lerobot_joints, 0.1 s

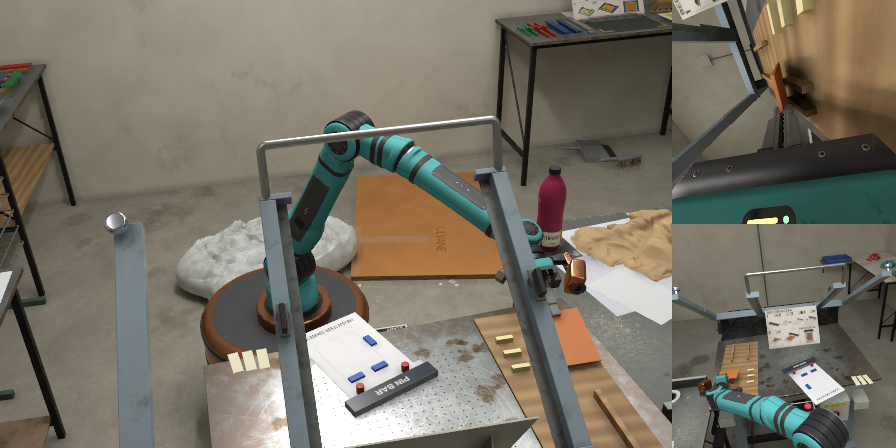R joints -12 23 89 -86 41 12, 1026 47 65, 79 -51 -34, -29 18 -94, 3. Base. Camera 1736 -1172 1090, -67 55 -49, 66 75 -6
{"j1.pos": -11.5, "j2.pos": 23.5, "j3.pos": 89.3, "j4.pos": -85.6, "j5.pos": 41.1, "j6.pos": 12.3, "grip.pos": 3, "forward.pos": 0.0, "left.pos": 0.0, "turn_left.pos": 0.0}

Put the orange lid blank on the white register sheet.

{"j1.pos": -11.5, "j2.pos": 22.4, "j3.pos": 89.2, "j4.pos": -84.3, "j5.pos": 41.0, "j6.pos": 10.5, "grip.pos": 4, "forward.pos": 0.0, "left.pos": 0.0, "turn_left.pos": 0.0}
